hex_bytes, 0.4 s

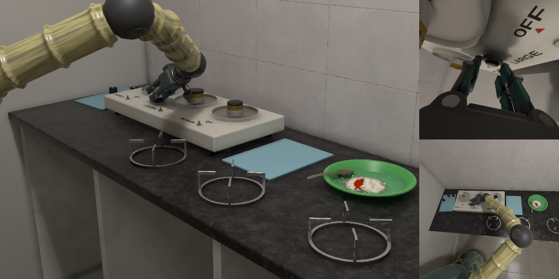R -185 488 1850, -54 55 64, -77 -1 -64, 39. Base. Camera 597, -1 34 94, 100 2 0

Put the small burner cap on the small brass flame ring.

7B083B81C802B7A80DAC7800800800
